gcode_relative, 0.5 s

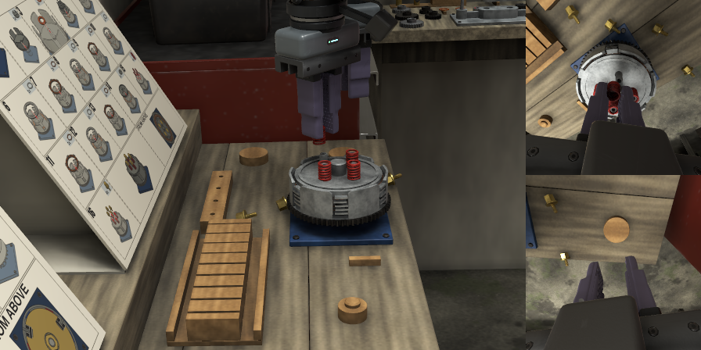R 309 -201 120, 0 0 -100, 26 -97 0, 29. L 362 -12 130, -1 1 -100, -73 -68 0, 16. Base. Camera 374 922 468, 6 -92 -40, -100 -4 -5

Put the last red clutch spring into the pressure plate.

T2 G91 G1 X0.4 Y-8.5 Z-3.9 A-0.1 B-0.2 C-2.6 S13.2
